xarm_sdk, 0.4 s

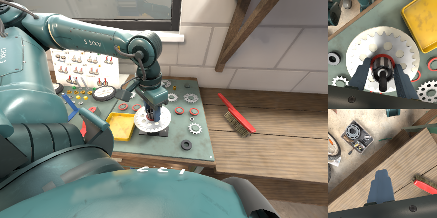R 361 -268 194, 0 0 -100, 0 100 0, 0. L 293 221 106, 0 0 -100, 32 95 0, 42. Base. Head 33 45. Camera 97 45 391, 59 39 -71, 55 -84 0
right.set_servo_cartesian([360.7, -267.7, 194.4, 180.0, 0.0, -179.8])
right.set_gripper_position(0)
left.set_servo_cartesian([292.7, 220.7, 106.4, 179.8, -0.3, 161.4])
left.set_gripper_position(326)
base.move(0.0, 0.0, 0.0)
head.move(33.2, 45.0)

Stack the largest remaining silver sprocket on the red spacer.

left.set_servo_cartesian([292.6, 220.7, 115.5, 179.8, -0.4, 161.4])
left.set_gripper_position(698)
base.move(-0.1, 0.0, 0.0)
head.move(33.1, 45.0)
